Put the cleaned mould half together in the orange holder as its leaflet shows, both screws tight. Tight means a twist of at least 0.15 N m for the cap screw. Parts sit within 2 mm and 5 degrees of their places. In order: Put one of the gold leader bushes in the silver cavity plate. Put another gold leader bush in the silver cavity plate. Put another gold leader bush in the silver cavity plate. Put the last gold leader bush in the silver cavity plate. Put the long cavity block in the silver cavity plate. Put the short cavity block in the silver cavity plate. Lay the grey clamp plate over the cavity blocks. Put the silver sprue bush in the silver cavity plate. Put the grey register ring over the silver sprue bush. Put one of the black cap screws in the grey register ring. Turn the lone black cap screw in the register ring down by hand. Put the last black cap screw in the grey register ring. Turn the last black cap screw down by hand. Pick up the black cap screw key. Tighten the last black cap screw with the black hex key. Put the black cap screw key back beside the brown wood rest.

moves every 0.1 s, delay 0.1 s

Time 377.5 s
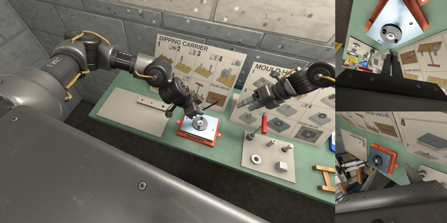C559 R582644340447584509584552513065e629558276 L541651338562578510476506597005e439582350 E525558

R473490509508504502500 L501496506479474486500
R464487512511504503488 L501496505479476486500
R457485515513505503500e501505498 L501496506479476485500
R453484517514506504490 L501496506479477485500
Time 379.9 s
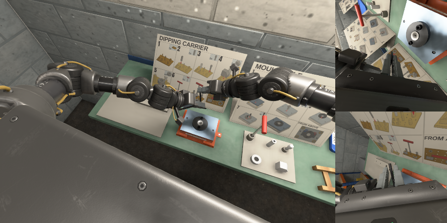C559 R539641359444568547582554520016e617573282 L541648344582554518443577529005e421600338 E525558

R501499500500500500484
hold
hold
L500500500
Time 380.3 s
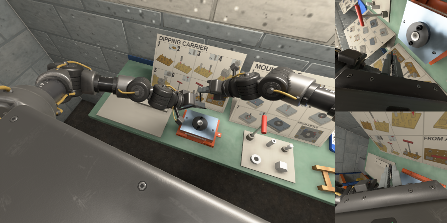C559 R538640359444568547582554520006e617573282 L541648344582554518443577529005e421600338 E525558

hold
hold
L500500499500500500515
hold
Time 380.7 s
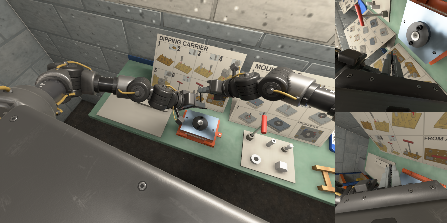C559 R539640359444568547582554520005e617573282 L541648344582554518443577529005e421600338 E525558

R500500500 L500500500
hold
hold
hold
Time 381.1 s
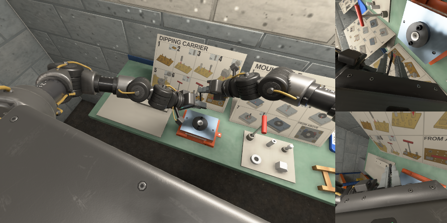C559 R539640359444568547582554520005e617573282 L541648344582554518443577529020e421600338 E525558

L496497499
L490493498
L482489498500500500505
L475486499
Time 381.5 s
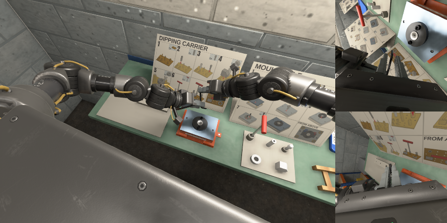C559 R539640359444568547582554520005e617573282 L538646344582554519443577529020e419599338 E525558

R503498497 L468483501500500500514
R511496493499501499500 L463479503e463476496
R520493488498501498500 L461478505500500499513e461472494
R528490484498501497500 L461479507
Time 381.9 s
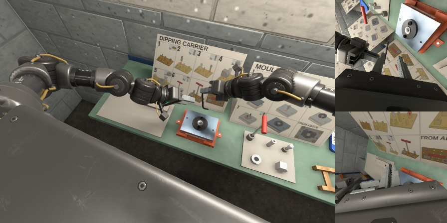C559 R542640357445569547583553519005e619572281 L525639344582554519443577529041e407592336 E525558

R536489479498501496500 L465483507500500500509
R543487475497501495500e530476478 L470485508
R547488472496501494500 L479490506500500500503
R549488472496502494500 L485493504
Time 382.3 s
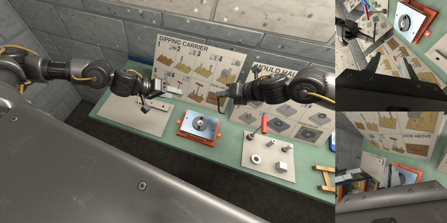C559 R558635348450574546586548516005e630565273 L510632348582554519443577529059e392582333 E525558

R550491472496502495500 L491496502
R550492471496501495500 L496498502
R551494470495501494500 L498499501
R551496471495502494500e520481469
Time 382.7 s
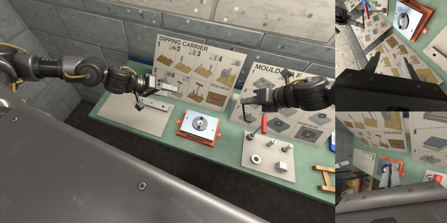C559 R579631336458580543590542511005e642557260 L507630349582554519443577529059e388579331 E525558

R550498471496502494500
R550500471496501494500
R551503470496501494500
R552504470496502494500
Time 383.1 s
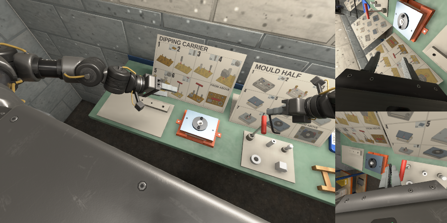C559 R600630324466585539594535506005e650551246 L507631349582554519443577529059e388579331 E525558

R550506471496502494500
R550507471496502494500e509493471
R549508471496502494500e507495473 L500500500
R549510471496502494500e506499474
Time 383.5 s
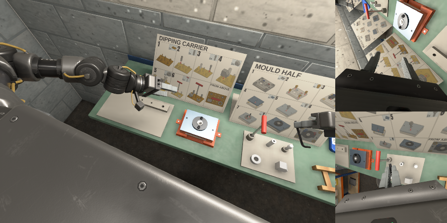C559 R622632311474590535596527502005e655548233 L507630349582554519443577529059e388578331 E525558

R549513471496502494500e504501477
R549515472496502494500e505500479
R549516472496502494500
R548517473497502494500
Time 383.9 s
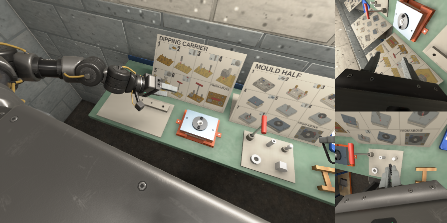C559 R643638299483594531598519498005e658548222 L507630349582554519443577529059e388579331 E525558

R547519472497502494500
R547520472496502494500
R546522473496501494500
R545524474497501495500
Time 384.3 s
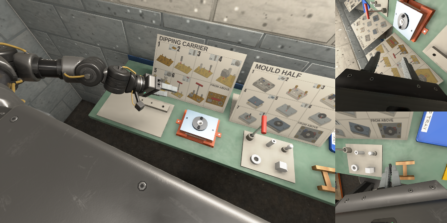C559 R663647287491596526599510495005e659551215 L507630349582554519443577529059e388579331 E525558

R543527475497502495500
R540531477497502495500e499510505
R534535481498501495500
R528538485498501496500
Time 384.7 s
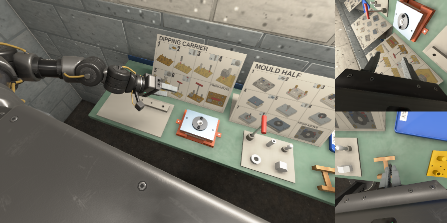C559 R681659277498598522600504493005e658555215 L507630349582554519443577529059e388579331 E525558

R519540489
R512539493
R506535496500500499500
R503527498
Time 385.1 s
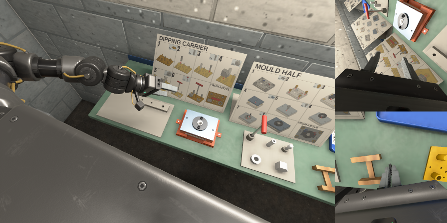C559 R689676272500598520600501492005e657565221 L507630349582554519443577529059e388579331 E525558

R500519500
R499513500
R499507500
R500503500
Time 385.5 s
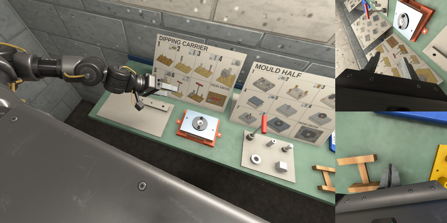C559 R689683272501598520600501492005e655572224 L507630349582554519443577529059e388579331 E525558

R500502500
hold
hold
hold
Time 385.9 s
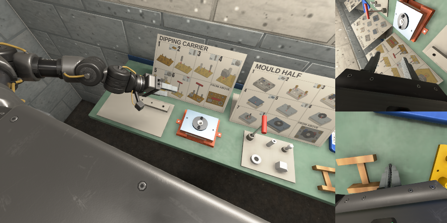C559 R689684272501598521600500492005e655573225 L507630349582554519443577529059e388579331 E525558

hold
hold
L501500500
hold
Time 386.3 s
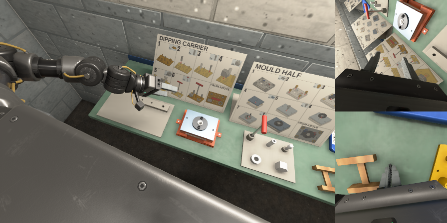C559 R689684272501598521600500492005e655573225 L507630349582554519443577529059e388579331 E525558

L501500501
hold
hold
R500502500500500500512
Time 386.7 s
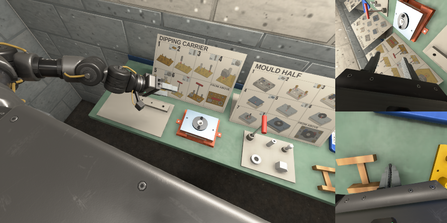C559 R689684272501598521600500492005e655573225 L507630349582554519443577529059e388579331 E525558

hold
hold
hold
R500499501
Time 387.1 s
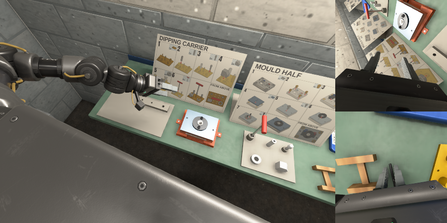C559 R689684272501598521600500492017e655573225 L507630349582554519443577529059e388579331 E525558

R499487502
R497472502500500500506
R495457502
R493450502500500500517 L499499499
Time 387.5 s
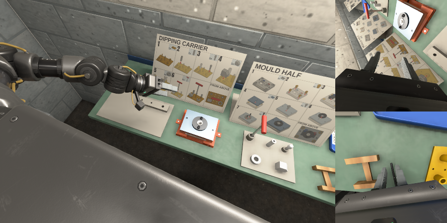C559 R688676273502598520600500492023e656568222 L507630349582554519443577529059e388579331 E525558

R493447503
R494449503500500500517
R494451503
R495455503499500501506e501475491
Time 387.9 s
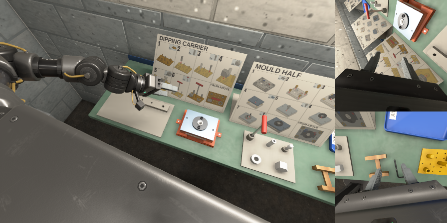C559 R686654274502598521600499492054e659555213 L507630349582554519443577529059e388579331 E525558

R496467503
R497479502
R498490501
hold
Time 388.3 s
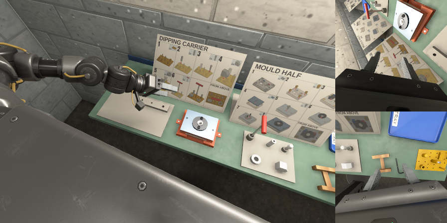C559 R684642275502598521600500492060e659548210 L507630349582554519443577529059e388579331 E525558

hold
hold
hold
hold
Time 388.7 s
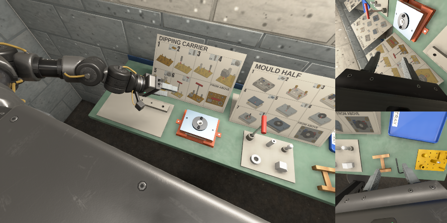C559 R684642275501598520600500492060e659547210 L507630349582554519443577529059e388579331 E525558

hold
hold
hold
hold
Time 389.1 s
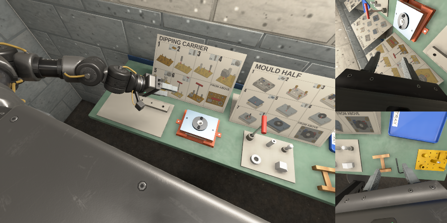C559 R684642275501598520600500492060e659547210 L507630349582554519443577529059e388579331 E525558

hold
hold
hold
hold
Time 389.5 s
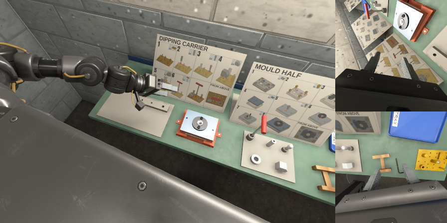C559 R684642275501598520600500492060e659547210 L507630349582554519443577529059e388579331 E525558

hold
hold
hold
hold
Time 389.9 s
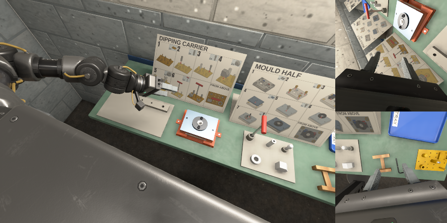C559 R684642275501598520600500492060e659547210 L507630349582554519443577529059e388579331 E525558

done
